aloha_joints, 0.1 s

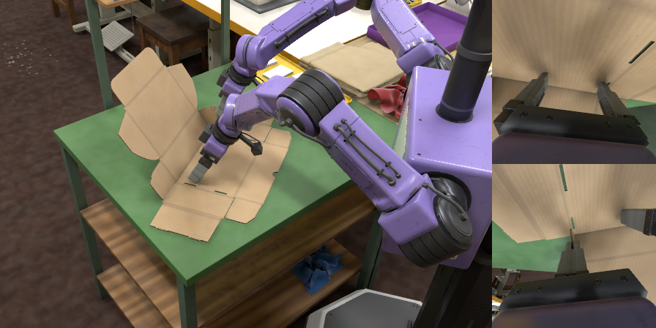R joints 131 41 43 105 -68 -63 77, 576 -219 77, 39 -2 -92, 6 100 0, 3. L joints 127 -14 37 82 -54 -43 89, 578 -55 20, 47 -2 -88, 4 100 0, 94. Torso joints 595. Base. Camera 226 894 884, 18 -74 -65, -96 -26 3
[2.214, -0.249, 0.644, 1.433, -0.936, -0.753, 1.545, 1.00, 2.280, 0.718, 0.743, 1.831, -1.191, -1.094, 1.337, 0.03, 0.595, 0.000, 0.000, 0.000]

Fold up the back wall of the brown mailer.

[2.189, -0.255, 0.636, 1.413, -0.932, -0.753, 1.544, 1.00, 2.286, 0.733, 0.708, 1.919, -1.295, -1.060, 1.427, 0.04, 0.593, 0.000, 0.000, 0.000]
